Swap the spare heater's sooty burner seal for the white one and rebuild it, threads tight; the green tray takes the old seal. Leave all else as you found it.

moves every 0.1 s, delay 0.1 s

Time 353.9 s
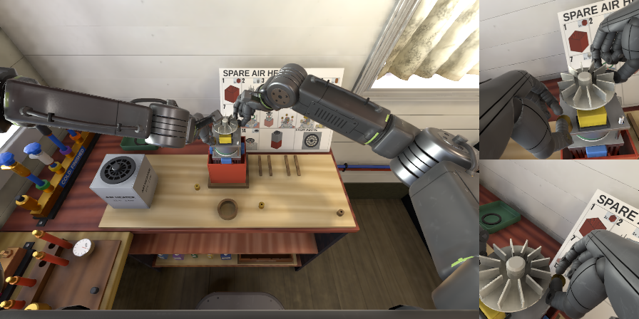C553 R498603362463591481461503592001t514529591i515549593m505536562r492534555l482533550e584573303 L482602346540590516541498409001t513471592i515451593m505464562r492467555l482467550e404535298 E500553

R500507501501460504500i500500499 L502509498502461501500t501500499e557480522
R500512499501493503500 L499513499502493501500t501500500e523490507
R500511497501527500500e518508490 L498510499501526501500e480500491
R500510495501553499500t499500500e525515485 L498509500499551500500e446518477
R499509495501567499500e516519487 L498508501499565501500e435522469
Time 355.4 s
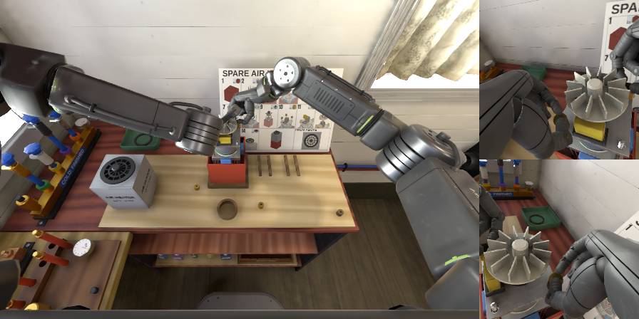C553 R498603363470590468428501569001t515529591i515549592m505536562r492534555l482533550e577573305 L482604346531590531572499431000t514470590i516451592m505464562r492467555l482467550e417531304 E500553

R500510496501546499500e524512486 L498509499500544500500t500500501e455513481
R499510496500564499500t498500501e520516486 L497508501499562500500e436522471
R498507497500568501500 L497507501499566500500i499501502e439522468
R498500498501551502500i499499502 L498499501501550500500t498501502e457514474
R498493499502526502500 L499493501501525500500i499501503
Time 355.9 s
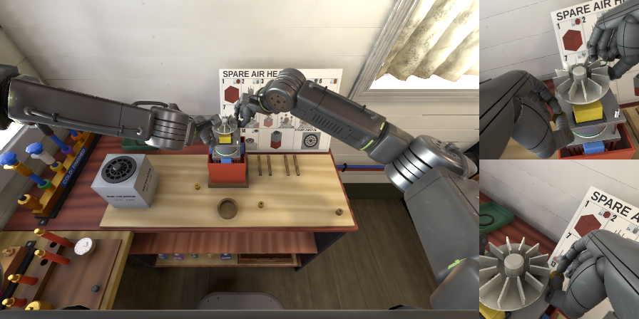C552 R498604364459591492484502599000t515531589i516550590m505536562r492534555l482533550e583576304 L482604347543590507519499402000t517469589i516451590m505464562r492467555l482467550e405534300 E500553

R499492500501488501500i499499502e502498500 L500492499501489500500t496502502i499501503
R499493500500457500500t499500502i499500502e501493502 L501493498501459500500
R500494500500436501500i499500500 L502494496501439500500t499500500
R501496500501430502500t501500500i500500499 L503497495501433500500t501500500i500500499e571483535
R500503501501447504500t501500499 L502505496502449500500t501499499e566478527
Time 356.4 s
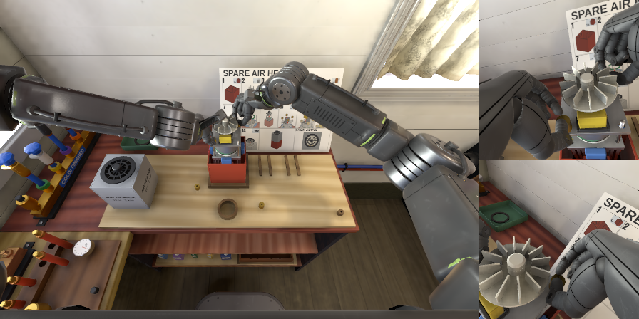C553 R498603362464591478453503588000t513530592i515549593m505536562r492534555l482533550e582576303 L482602346538590520548499412000t513471591i515451593m505464562r492467555l482467550e406535299 E500553

R499510500502473504500 L500512499502474501500e545485516
R500512498501511502500 L498512500502510501500e503495499
R500510496501541499500 L498509500500540500500e462509484
R500510496500561499500 L498509501499559500500t500500501e436521472
R499508496501569500500i500500502e511514491 L498508501499567501500e437522469
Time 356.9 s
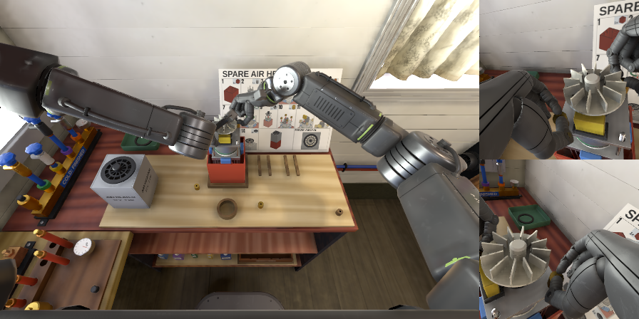C553 R498604364465591476447501584000t515531589i515549590m505536562r492534555l482533550e579576305 L482604347537590524555500417000t516470589i515451590m505464562r492467555l482467550e416530305 E500553

R498501497501555502500t499499502e500513496 L498501501500554500500t499501502e454517473
R498493498t498499503 L499493501501532500500t498501502
R498492499501496502500i499499503 L500492500501496500500i499500503
R498493500500462501500t499499503 L501492498501464500500t497501502e519503515
R500494500500438500500i500499500 L501494496501441500500t499500500e543496529
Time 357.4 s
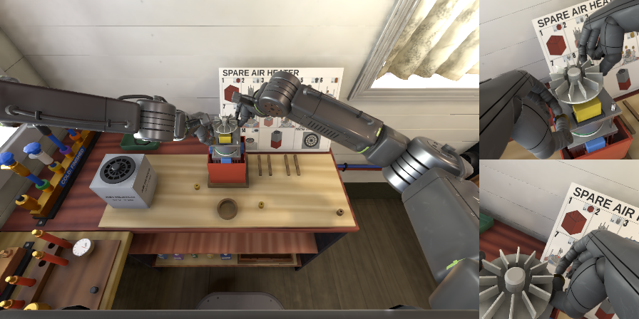C553 R498603363458590495491501600000t514530591i515549593m505536562r492534555l482533550e582577302 L482603346543590504512499401000t515470591i515451592m505464562r492467555l482467550e400534295 E500553

R501495500500429501500t500499501i500500499 L503496495501432500500i500500499e569481535
R500494501501443504500 L502497497502445500500t501499499e566474527
R499495500502465504500t501500499 L501498499502466501500
hold
hold
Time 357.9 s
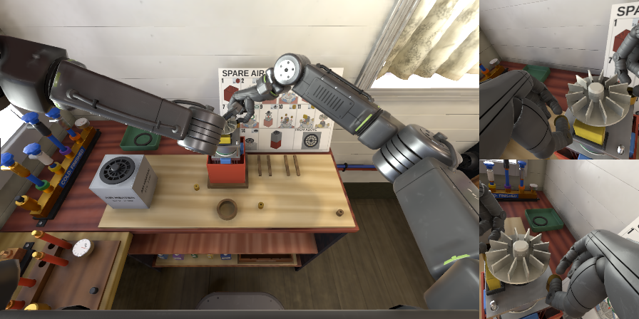C553 R498602362471590467426501568000t514530592i515549592m505536562r492534555l482533550e576573305 L481602346530590532574499433000t514470591i515451592m505464562r492467555l482467550e419529304 E500553

Rt500500499
hold
hold
hold
hold
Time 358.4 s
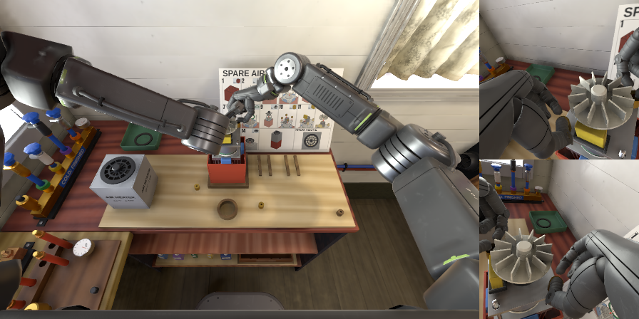C553 R498602362472590467425500566000t514530590i515549592m505536562r492534555l482533550e576573306 L481602346529590533576500435000t515470591i515451592m505464562r492467555l482467550e422528305 E500553

R500500499
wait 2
R501508499 L501508499e506500502
R501515498499503500500 L501514499500504500500e503502502
R502515498499523500500 L500514499500522500500
R502511497499545500500e525511486 L500509499500544500500e451517483
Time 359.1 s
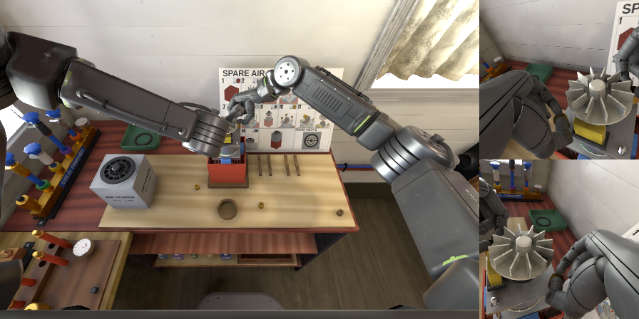C553 R498604363471590468426500567000t515530590i515549591m505536562r492534555l482533550e576574306 L482604346529590533574500433000t515469590i515451591m505464562r492467555l482467550e423528306 E500553

R501510496499562499500e524514485 L499508501499561500500t499501501e431528473
R500509496500569500500 L498507502500567500500e433528468
R500502497501555502500t499499503 L499501501501553500500i500501503e452519473
R500494499i500499503 L499493500t497502503
R500493500500496502500 L500491499501496500500
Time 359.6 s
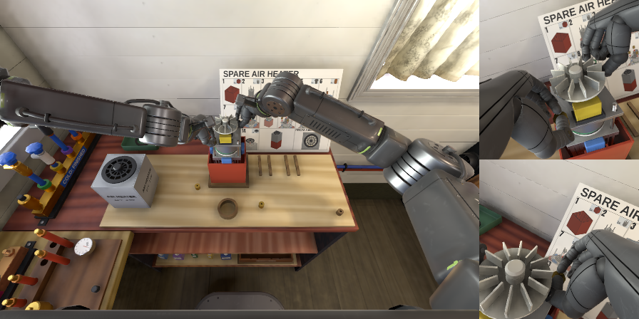C553 R498604364457590497493501600000t515531589i515550590m505536562r492534555l482533550e583578303 L482604347543590504509500400000t516469589i516451590m505464562r492467555l482467550e403534297 E500553

R500494500499462500500t499498503 L501492498500464500500t496502502i499500503e519504515
R500495500500438500500i499499501 L502494497500441499500t499501500i499500500e541504529
R500495501501429502500i499500500 L504497496501431499500t501500499i500500499e570483536
R500501502501443504500t499498501 L503504496502444500500t502499499e569478530
R500509501t499499500i500500499 L501511498e550483519
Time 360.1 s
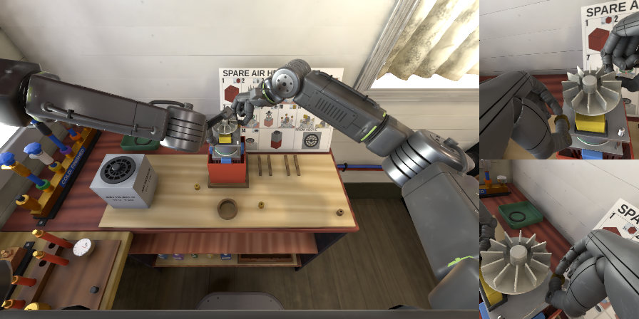C553 R498603362468590472440503580000t515530592i515549593m505536562r492534555l482533550e581574304 L482602346536590525560498420001t514471591i515451592m505464562r492467555l482467550e410534302 E500553

R500512499501503502500 L498512499502502501500e509493502
R500511497501536499500t497500500 L497509500500534501500e469506487
R500511496500559498500e527509486 L497509501499557501500e439520474
R499510497500569500500 L497508502499567501500t498500501e435523468
R499504498501559502500 L498502502500557500500e449518471
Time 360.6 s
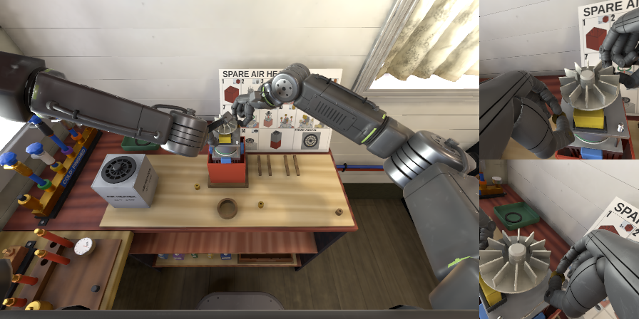C552 R498604364462591481459502591000t516531590i515550590m505536562r492534555l482533550e582575305 L482604347540590518542500409000t517470589i516451590m505464562r492467555l482467550e412532304 E500553

R499496499501538502500t497498502i500499502 L498494501501537499500t497500502i499500503
R500493500501504502500t496498502 L499492501501503499500t496501502
R500494501500468501500i500499502 L500492499501470500500
R501495501500443501500 L501494497501445500500e537505527
R501495501500431501500i500500499 L504496495501433500500t501500499i500500499e563489536
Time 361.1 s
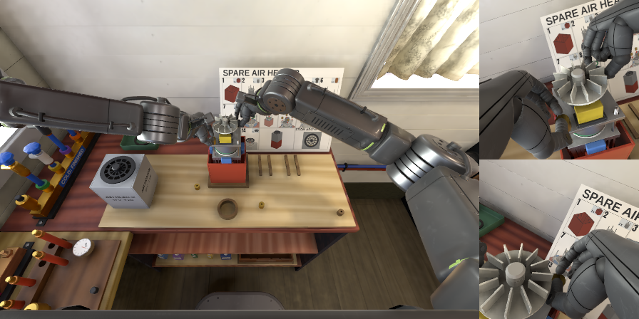C553 R498603362459590489478502598000t513529591i515549593m505536562r492534555l482533550e584576302 L482602346542590509523499403000t513470591i515451593m505464562r492467555l482467550e401535295 E500553

R500499501501440503500 L503501496502441500500e571475531
R499507501502460504500t500500501 L502509498502461501500e555479521
R499512499502493503500t502501500 L499512499502493501500e521490506
R500512497501527500500e518510490 L498510500501526501500e480500492
R499511496500553499500e524517484 L497509500499552500500e445517477
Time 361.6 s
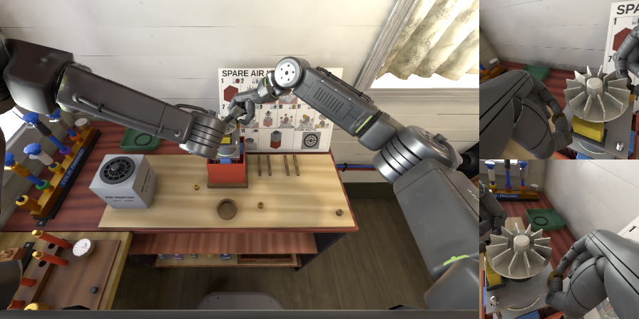C553 R498604363469590469429500571000t514530590i516549591m505536562r492534555l482533550e576574306 L482604346531590532571501429000t515470589i515451591m505464562r492467555l482467550e420530306 E500553

R498510496500568499500e515521486 L497508501499566501500e434521469
R497505497501564501500t500500502i500499502e503520491 L497504502500562500500t499501502e444520470
R497497499502545502500i499499503e497511498 L498496501501543500500i499501503e464511478
R497493500501513502500t500499503 L499492501501512499500t498501503e485506490
R498493501500475501500 L500492499500476500500e509505508
